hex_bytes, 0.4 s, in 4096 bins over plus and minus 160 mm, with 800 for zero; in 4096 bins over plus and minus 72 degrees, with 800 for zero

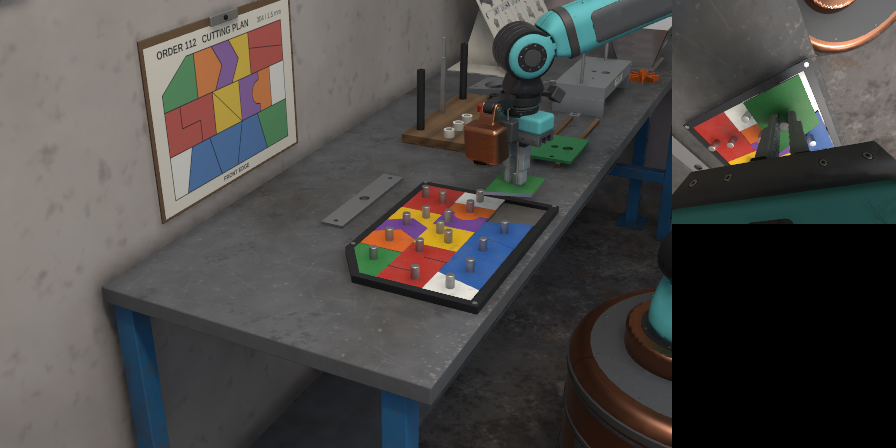R 294 605 1409, 0 100 1, 72 0 -69, 13. Base. Camera 1465, -2 44 90, 100 4 0

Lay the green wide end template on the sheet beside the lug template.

7DF85B939800800800FFF800800800
